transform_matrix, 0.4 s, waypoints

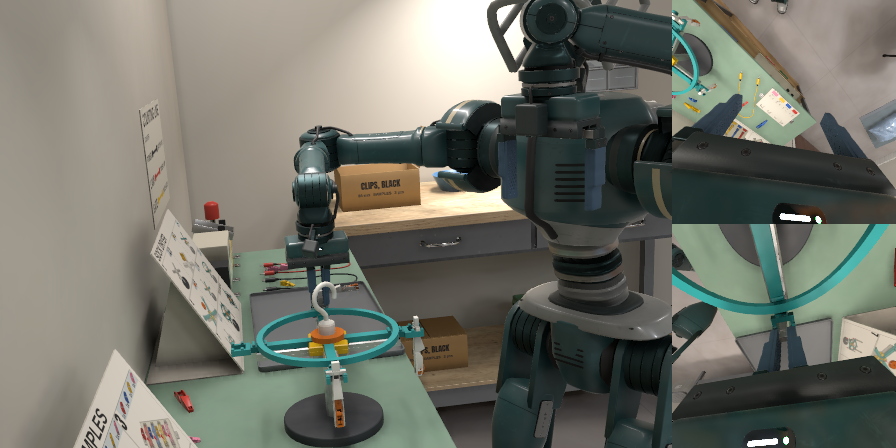R 404 -287 1014, -6 -11 -99, 86 -51 0, 11. L 433 238 1272, 0 0 -100, 0 100 0, 110. Base. Camera 1218 805 1476, -60 -76 -23, -77 63 -7
right matrix: 0.510 0.858 -0.064 0.404 0.851 -0.514 -0.106 -0.287 -0.124 -0.001 -0.992 1.014; gripper: 0.011
left matrix: -1.000 -0.001 0.001 0.433 -0.001 1.000 0.000 0.238 -0.001 0.000 -1.000 1.272; gripper: 0.110
base: 0.000 0.000 0.000

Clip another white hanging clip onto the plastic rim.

right matrix: 0.504 0.862 -0.063 0.397 0.855 -0.508 -0.106 -0.300 -0.123 0.000 -0.992 1.023; gripper: 0.000
